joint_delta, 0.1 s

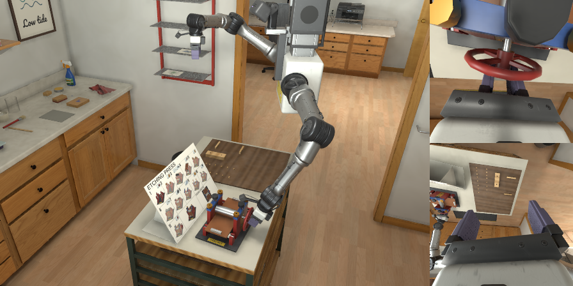R joints 122 21 -99 79 -62 98 -123, 544 -87 624, 0 0 -100, 0 -100 0, 94. L joints 66 97 -129 94 141 -11 -75, 226 621 91, 36 -14 -92, -38 -92 0, 25. Torso joints 672. Base. Camera 345 1841 1195, 4 -86 -50, -100 -5 1

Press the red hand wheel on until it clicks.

L425495577505404494605475 B500500500
